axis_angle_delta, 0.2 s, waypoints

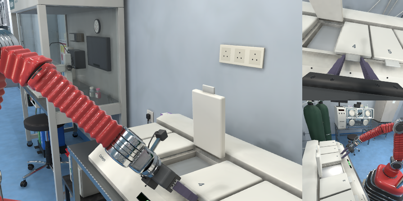R 622 153 45, 50 50 -71, 71 -71 0, 60. Camera 691 -587 526, -22 94 -26, 97 23 0

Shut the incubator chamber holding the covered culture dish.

position: -0.2 0.1 0.0; rotation: -0.14 0.99 0.00 0.5; gripper: 7.2
